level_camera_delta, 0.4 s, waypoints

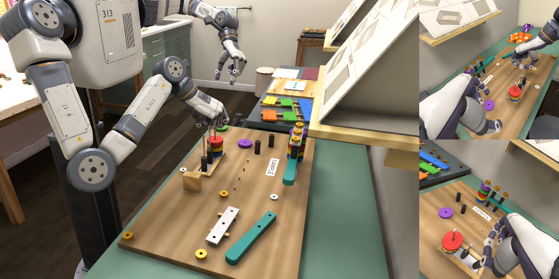R 2 404 839, 3 98 20, 99 0 -16, 8, tips 18 31 106, 18 62 108, 7 46 63, -10 43 56, -22 42 50. L 52 313 1064, -33 91 -27, -63 0 78, 41, tips 15 -9 124, 15 -85 126, 6 -43 74, -10 -40 66, -21 -39 60. Base. Camera 567, 0 46 89, 100 1 0

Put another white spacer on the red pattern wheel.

R514504579500464500492t500505497i501493497m500500500r500499500l500500500 L500500500500500500501t500500500i500499500m500500500r500500499l500500500 B500500500
